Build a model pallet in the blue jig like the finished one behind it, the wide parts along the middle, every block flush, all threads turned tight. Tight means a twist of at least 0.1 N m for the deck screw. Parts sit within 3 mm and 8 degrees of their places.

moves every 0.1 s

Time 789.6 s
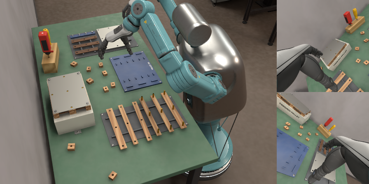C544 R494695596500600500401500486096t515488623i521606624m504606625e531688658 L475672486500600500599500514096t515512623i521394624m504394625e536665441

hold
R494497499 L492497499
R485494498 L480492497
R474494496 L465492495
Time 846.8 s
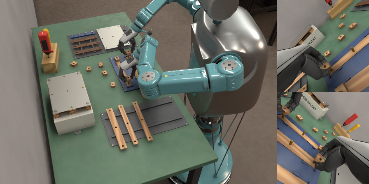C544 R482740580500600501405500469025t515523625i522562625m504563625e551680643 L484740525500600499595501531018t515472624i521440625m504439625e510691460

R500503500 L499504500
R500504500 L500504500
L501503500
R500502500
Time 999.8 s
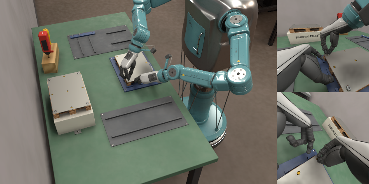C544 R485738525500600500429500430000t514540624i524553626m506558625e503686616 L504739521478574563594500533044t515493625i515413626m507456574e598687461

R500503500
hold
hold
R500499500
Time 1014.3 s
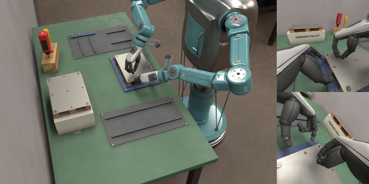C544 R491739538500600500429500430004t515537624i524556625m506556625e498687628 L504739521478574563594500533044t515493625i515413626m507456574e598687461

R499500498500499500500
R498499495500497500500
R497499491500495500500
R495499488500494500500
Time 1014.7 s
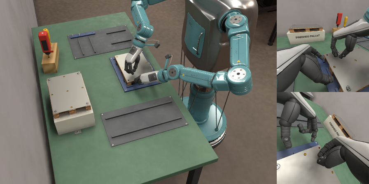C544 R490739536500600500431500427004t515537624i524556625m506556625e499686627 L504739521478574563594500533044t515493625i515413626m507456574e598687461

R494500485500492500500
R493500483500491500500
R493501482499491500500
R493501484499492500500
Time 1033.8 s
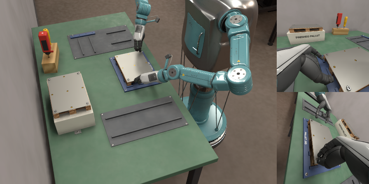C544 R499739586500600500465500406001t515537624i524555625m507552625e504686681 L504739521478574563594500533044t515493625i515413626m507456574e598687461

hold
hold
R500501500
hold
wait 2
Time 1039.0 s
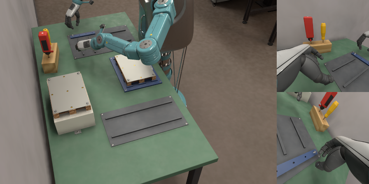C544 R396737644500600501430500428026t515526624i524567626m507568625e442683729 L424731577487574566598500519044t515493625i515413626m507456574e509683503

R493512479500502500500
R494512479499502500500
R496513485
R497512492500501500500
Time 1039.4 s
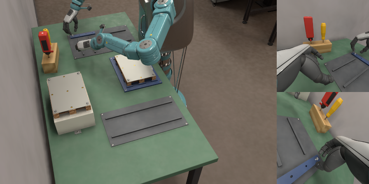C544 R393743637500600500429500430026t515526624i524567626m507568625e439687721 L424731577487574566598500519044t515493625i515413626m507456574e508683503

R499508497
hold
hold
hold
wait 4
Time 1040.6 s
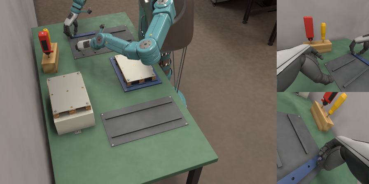C544 R393747636500600500428500430016t515531624i524561626m507562625e439690719 L424731577487574566598500519044t515493625i515413626m507456574e508683503

R500501500i500494500m500495500
Rt500503500i500494500m500495500
Rt500504500i500493499m500495500
Rt500504500m500495500
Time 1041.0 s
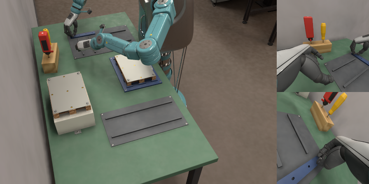C544 R393747636500600500428500430005t515535624i524553626m507556626e439690719 L424731577487574566598500519044t515493625i515413626m507456574e508683503

Rt500504500m500495500
Rt500501499m500499499
Rt500505498i499498499m499498498
Rt501507498i498497499m499497498
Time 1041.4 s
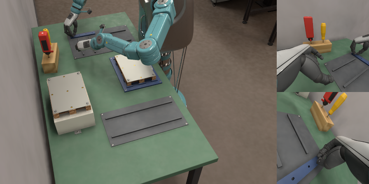C544 R393747636500600500428500430002t515536624i524552625m506555625e439690719 L424731577487574566598500519044t515493625i515413626m507456574e508683503

hold
hold
Rt500505499i499496499 L501497496
R499499499m500496499 L502495491
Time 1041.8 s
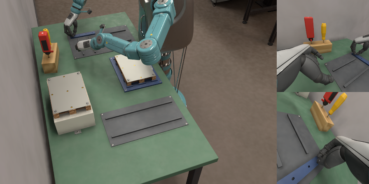C544 R393747636500600500428500430001t516537624i524551625m506555625e439690719 L424730576487574566598500519044t515493625i515413626m507456574e509683503

R499498499m500496498 L503496486
R500496500 L503498484
R500494500 L503500484
R501491499 L503500485
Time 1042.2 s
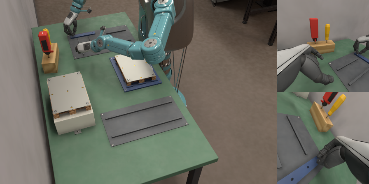C544 R393745636500600500428500430001t516536624i524551625m506554625e439689719 L425730569487574566598500519044t515493625i515413626m507456574e513680501

R506484495500499500500t499506498 L502501486
R514477489500498500500 L502502488
R528477477500496500500e495489492 L502503491
R540481467500494500500e493491484 L502504494
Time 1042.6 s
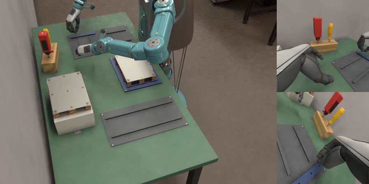C544 R402736629500600500431500427001t515537624i523551625m506555625e438686718 L426730565487574566598500519044t515493625i515413626m507456574e516679501

R547486461500493500500e492495478 L501503497
R549489460500492500500 L500502499
R550492459500491500500
R550493459500490500500
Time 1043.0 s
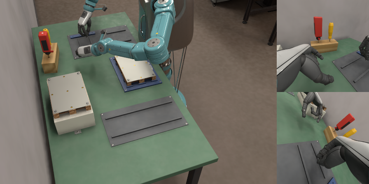C544 R422732612499600500441500419001t515537624i523551625m506555625e434685707 L426731564487574566598500519044t515493625i515413626m507456574e517679501

R551494459500489499500
R551494459500490499500e497498457
R550494459500490499500
R550495459500490500500
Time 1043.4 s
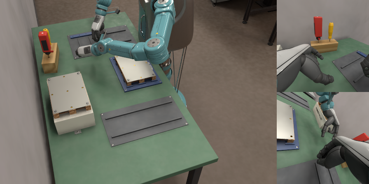C544 R444729594500600500454500411001t515537624i523551625m506555625e433684689 L426731564487574566598500519044t515493625i515413626m507456574e517679501

R549498459500491500500
R548500461499493500500
R541504466499494500500
R534508473500496500500e512503466
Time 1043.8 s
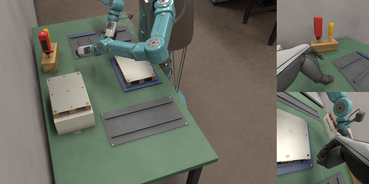C544 R463730578500600500463500407001t515537624i523551625m506555625e437686669 L426731564487574566598500519044t515493625i515413626m507456574e517679501

R522513482500497500500e510504478
R512515490
R505510497
R501504499
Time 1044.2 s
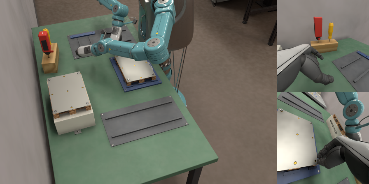C544 R467735575500600500465500406001t515537624i523551625m506555625e441688662 L426731564487574566598500519044t515493625i515413626m507456574e517679501

hold
hold
R500504500
R500508500
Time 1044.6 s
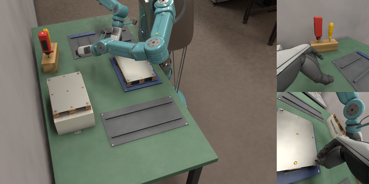C544 R467736575500600500465500406001t515537624i523551625m506555625e441689662 L426731564487574566598500519044t515493625i515413626m507456574e517679501

R500508500
R499505500e502510501
R500503500e502512502
R500503500e503512501
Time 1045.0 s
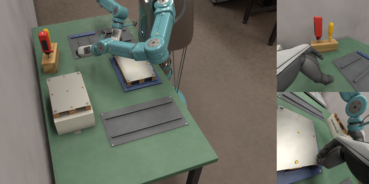C544 R467738575500600500465500406001t515537624i523551625m506555625e441692663 L426731564487574566598500519044t515493625i515413626m507456574e517679501

R500502500
hold
hold
R500501500
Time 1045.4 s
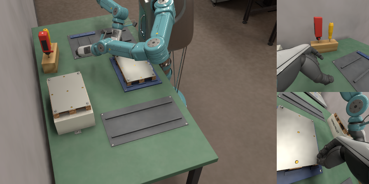C544 R467739575500600500465500407001t515537624i523551625m506555625e442694663 L426731564487574566598500519044t515493625i515413626m507456574e517679501

hold
R500501500
hold
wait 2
R500502500t500503499i500499500m500498500 L498493500
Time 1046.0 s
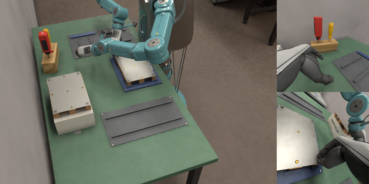C544 R467739575500600500465500406001t515537624i523551625m506555625e442694663 L426731564487574566598500519044t515493625i515413626m507456574e517679501

R500503500t500499500i500499500m500499500 L496485500
R500503500i500501500m500501500 L492479500
Rt500498500i500502500m500502499 L488477499
R500500500t500498500i500503500 L483475499500501500500
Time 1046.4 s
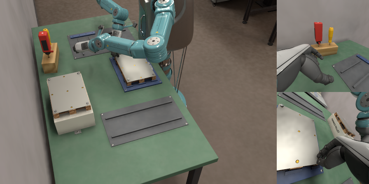C544 R467740574500600500465500406004t515535624i524552626m506556625e442695663 L423723564487574566598500519044t515493625i515413626m507456574e515677501

R500497500t500497500i500503500m500503500 L480473499
R498486503t500492500i500513500m500508500 L477472499
R496475510t501492500i500514500m500510500 L476472499e481490505
R488475527t501495500 L475472499500501500500e479489506
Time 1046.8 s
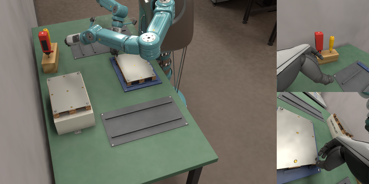C544 R467735576500600500465500406020t515528624i524562626m506564625e441692664 L414712564488574566598500518044t515493625i515413626m507456574e508674502

R481482543 L474472499
R476489554 L473474500
R475493557e488493563 L473473499
R475497558 L474474498500501501500
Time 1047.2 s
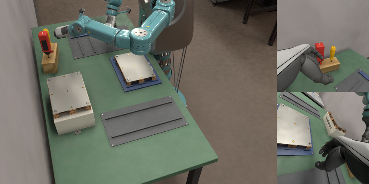C544 R457729597500600500465499406026t515526624i524567626m506567625e434689686 L402700563489574566599499517044t515493625i515413626m507456574e499671506

R475498558 L474475499
R475500558 L475478499
R475500558 L477478499500500500500
R475501558 L480481499
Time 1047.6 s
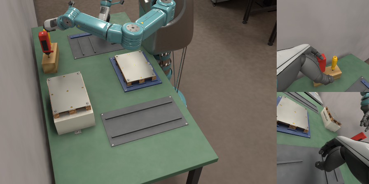C544 R447729622500600499465499406026t515526624i524567626m506567625e437688715 L392690563490574566599500516044t515493625i515413626m507456574e489668511

R475501557e526487564 L483483499
R477502553 L485486499
R479503548 L487488499
R483505539 L493493500
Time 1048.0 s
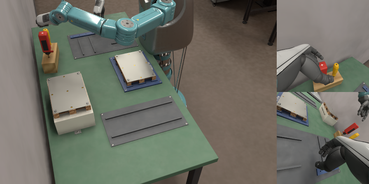C544 R437729644500600500465500406026t515526624i524567626m506567625e450683740 L385684563490574566599500515044t515493625i515413626m507456574e483666516

R486505530 L498498500500500500500
R492504517
hold
hold
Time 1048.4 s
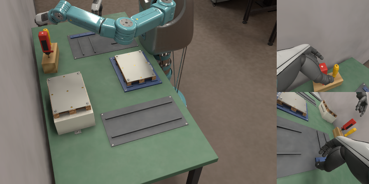C544 R434731653500600500465500406026t515526624i524567626m506567625e455682747 L385684563490574566599500515044t515493625i515413626m507456574e483665516

hold
L500500500
hold
Lt500503500i501497500m499500504
Lt500508500i503491500m499495522
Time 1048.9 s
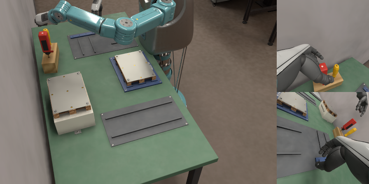C544 R434731652500600500465500406026t515526624i524567626m506567625e455682746 L385684562490574566599500515046t515495625i516411626m506457577e483665516

Lt500514499i506488500m498472543
Lt500516499i506488500m499449544
Lt500512498i505493499m499447526
Li503494499m503466508
